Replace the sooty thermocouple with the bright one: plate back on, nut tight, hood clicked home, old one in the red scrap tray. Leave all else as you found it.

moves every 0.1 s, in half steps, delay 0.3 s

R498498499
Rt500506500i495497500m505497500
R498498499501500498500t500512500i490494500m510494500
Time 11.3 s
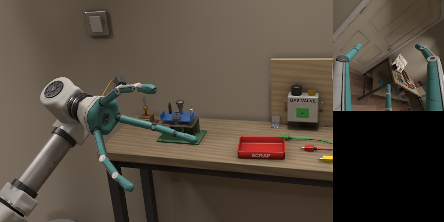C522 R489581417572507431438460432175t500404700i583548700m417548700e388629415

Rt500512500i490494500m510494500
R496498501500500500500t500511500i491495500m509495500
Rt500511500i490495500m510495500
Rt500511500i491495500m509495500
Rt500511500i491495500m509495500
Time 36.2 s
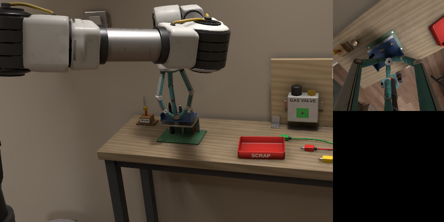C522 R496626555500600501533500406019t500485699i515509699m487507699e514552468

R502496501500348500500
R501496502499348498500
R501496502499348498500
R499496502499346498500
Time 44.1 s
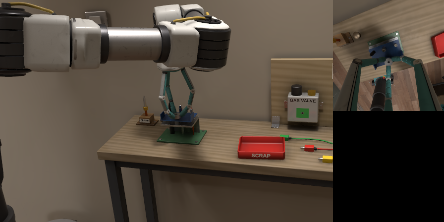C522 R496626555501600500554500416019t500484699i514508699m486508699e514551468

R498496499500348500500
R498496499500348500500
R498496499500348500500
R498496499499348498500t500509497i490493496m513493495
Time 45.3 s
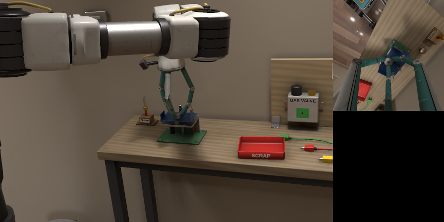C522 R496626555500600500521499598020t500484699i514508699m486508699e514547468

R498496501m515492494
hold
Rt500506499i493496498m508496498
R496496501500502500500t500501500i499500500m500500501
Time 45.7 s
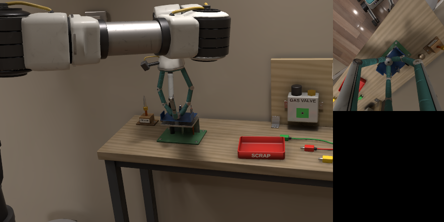C522 R496625555500600500515500599020t500484699i514508699m486508700e514547468

R496492501500512500500t500499500i501501500m499501500
R498486501500526500500t500499500i501501500m499501500
R498484499500554500500t500498499i502501499m498501499
R498488499500588500500t500498499i502501499
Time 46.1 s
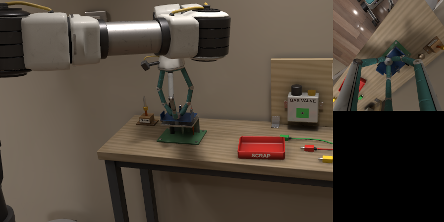C522 R496625555500600500517500599023t500482700i516509700m485509700e514547468

R495494497500618500500t500497500i502501500m497502500
R496498499500634500500
R496498499500640500500i501501501
R498496501500642500500
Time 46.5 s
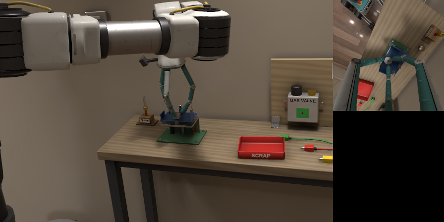C522 R496624555500600500553500585028t500480699i518510699m482510700e514547468

R498496501500644500500
R498498499500644500500
R498498499500644500500
R496498499500644500500
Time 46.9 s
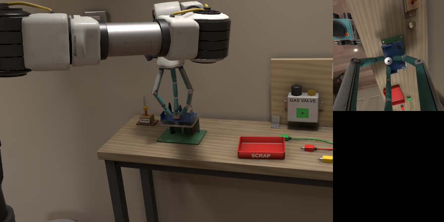C522 R496624555500600500597500525031t500479700i519511700m481511700e514548468

R498498499500644500500
R496498499500644500500
R498496501502644499500
R496496501502644499500e500502500
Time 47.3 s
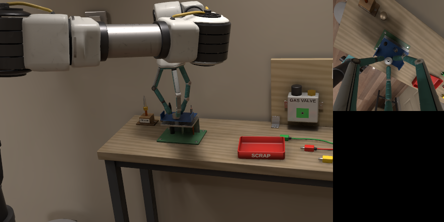C522 R496624555500600500586500449031t500479700i519511700m481511700e514550468

R498498499500644500500
R498498499500644500500
R498498499500644500500
R498498499500644500500
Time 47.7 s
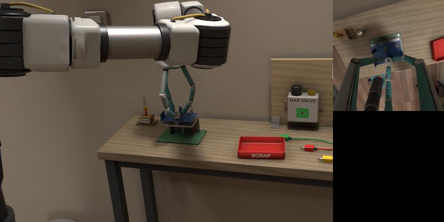C522 R496624555500600501526501403031t500479700i519511700m481511700e514550468

R496498499500644500500
R496498499500644500500
R496496499500644500500
R498496501500644500500
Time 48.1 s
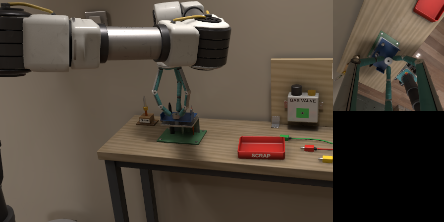C522 R496624555500600500450500413031t500479700i519511700m481511700e514552468

R498496501500644500500
R498498499500644500500
R496498499500644500500
R498498499500644500500
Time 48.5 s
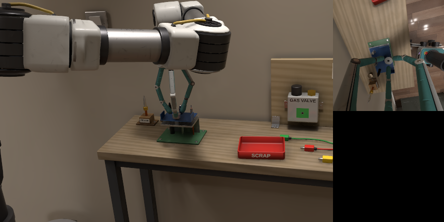C522 R496624555500600500404500473031t500479700i519511700m481511700e513554468

R498498499500644500500
R498498501500646500500
R498502499500630500500
R498506501500604500500
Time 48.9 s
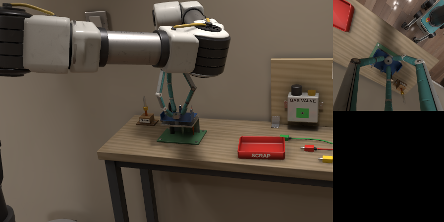C522 R496624555500600500413500549031t500479700i519511700m481511700e513556468

R498510499500568500500
hold
R496504499502516499500
hold
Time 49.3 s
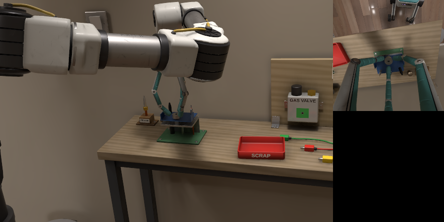C522 R497625555500600500457500590031t500479700i519511700m481511700e512558468

hold
R498496501500500500500
hold
hold
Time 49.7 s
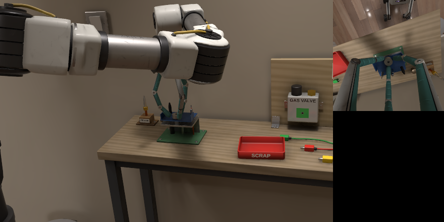C522 R496625555500600501464499593031t500479700i519511700m481511700e512559467

Rt500503500i497498500m503498500
R498498499500502500500t500505500i495497500m505497500
Rt500506500
R498498499500492500500t500505500i495497500m505497500
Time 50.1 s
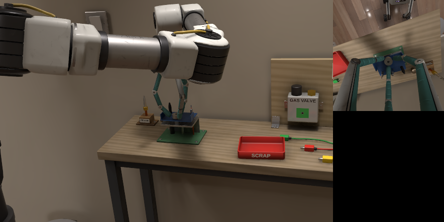C522 R496625555500600500464500593029t500479700i518511700m482511700e512559468

R498498499500452500500t500503499i496498499m504497499
R496498499499408498500t500508497i489494496m510494496
R498498499499372498500t500513495i484489493m517491493
R498496499499356498500t500514495i483488492m519490492
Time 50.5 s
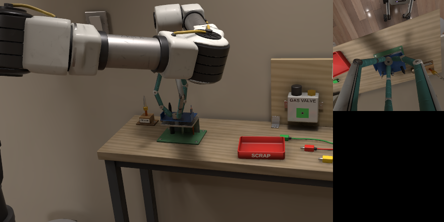C522 R496625555500600500459500591022t500483700i515509700m485509700e512558468

R498496499500350500500i484488493
R498496499500348500500e506480498
R498496499500348500500
R498496499499348498500
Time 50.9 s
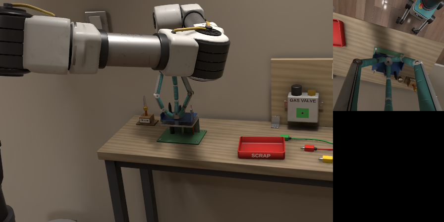C522 R496625555500600500409500542019t500484699i513509699m486508700e513557468

R496496499499348498500
R496496499499348498500i485487493
R498496499500348500500
R498496499500348500500
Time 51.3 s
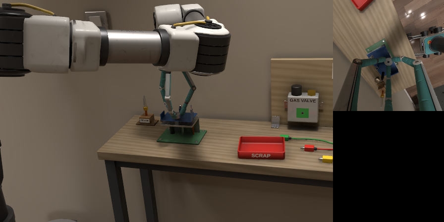C522 R496625555500600500408500462019t500484699i513509699m486508700e513554468

R498496499500348500500
R498496499500348500500
R498496501500348500500
R498496501500348500500
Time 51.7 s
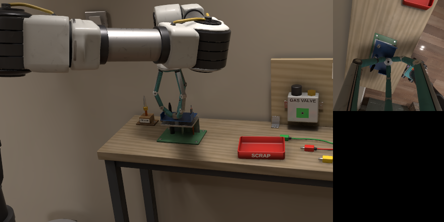C522 R496625555500600500465500406019t500484699i513509699m486508699e514552468

R496496501500348500500
R496496499501348498500
R496496499502346499500
R496496499502346499500
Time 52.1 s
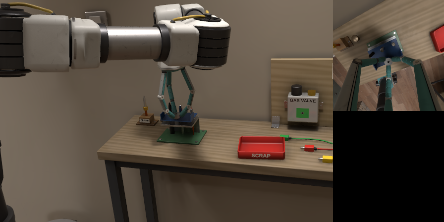C522 R496625555500600500545500411019t500484699i514509699m486508699e514551468

R498496499500348500500
R496496499499348498500i485486493m517490493
R496496499499348498500
R496496499499348498500
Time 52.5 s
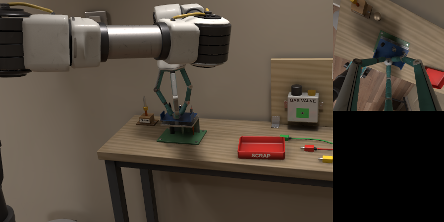C522 R496625555500600501596500472019t500484699i514509699m487508699e514550468

R496496499500348500500
R496496499498348501500
R496496499498348501500
R496496499499354498500
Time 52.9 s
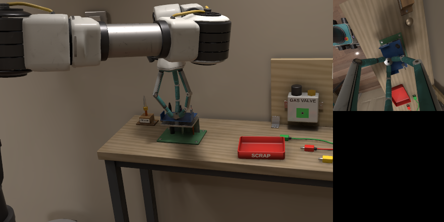C522 R497625555501600501586499552019t500484699i514508699m487508699e514549468

R496496499500392500500
hold
R498496499500474500500
hold
